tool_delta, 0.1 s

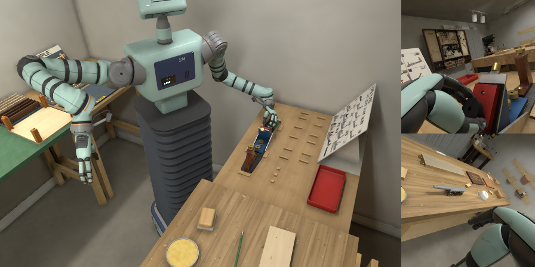R -363 661 653, 1 100 0, 2 0 -100, 81, tips 13 -10 103, 18 89 104, 3 90 105. L 311 1006 1272, -33 71 -62, -52 41 75, 28, tips 15 -18 105, 21 -58 106, 5 -59 105. Base. Camera 1081, -3 63 77, 100 5 0

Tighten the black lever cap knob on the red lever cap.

R500499500500500500500 L499501500500500450503t500501500i499498500m500498500 B500500500
